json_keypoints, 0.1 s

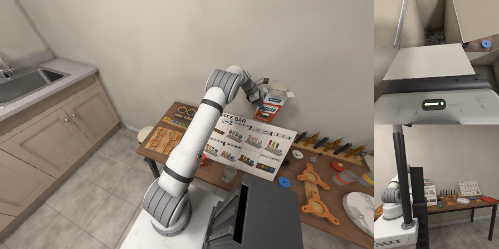R -207 -692 242, -74 -6 -67, -9 100 2, 51. Base. Head -66 47. Camera -44 76 757, 28 -62 -73, -91 -41 0
{"arm": {"points": [-118.1, -684.9, 322.0, -203.8, -727.2, 241.1, -210.3, -656.2, 242.4]}, "base": [0.0, 0.0, 0.000], "head": [-1.149, 0.820]}

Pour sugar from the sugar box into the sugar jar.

{"arm": {"points": [-113.4, -657.5, 368.9, -191.4, -707.2, 285.5, -206.9, -642.3, 288.1]}, "head": [-1.148, 0.820]}
